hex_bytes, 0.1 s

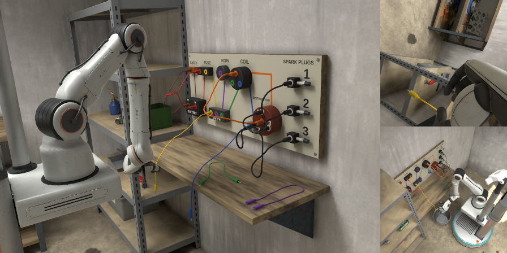R -222 582 1438, 43 49 76, -90 18 40, 17, tips 24 40 154, 24 94 157, 9 62 105, -14 57 94, -31 55 84. Base. Camera 1315, -2 26 97, 100 7 0

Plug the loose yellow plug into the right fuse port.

87F81487181D8418D3E01800800800800800800800800800800800800800800800800800800
